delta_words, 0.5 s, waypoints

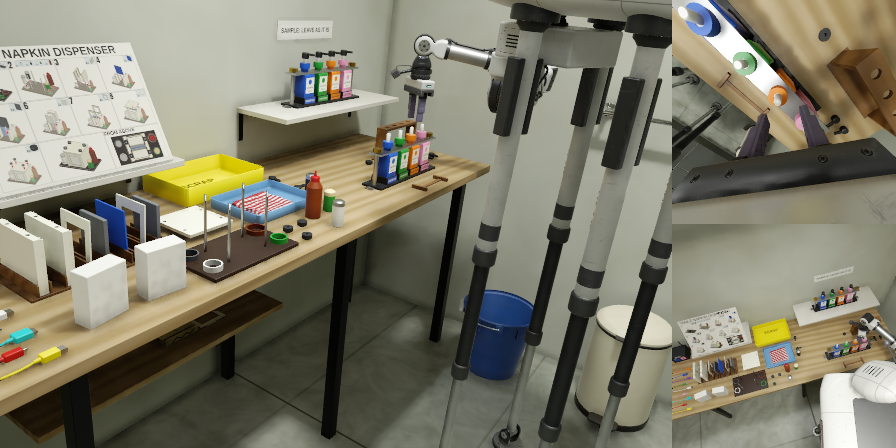R 289 385 1936, 0 100 0, -40 0 92, 43. Base. Camera 581, 3 38 93, 100 -8 0

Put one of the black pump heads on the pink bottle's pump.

R right 46 down 8 away 92 ccw 39 close 7 B500500500
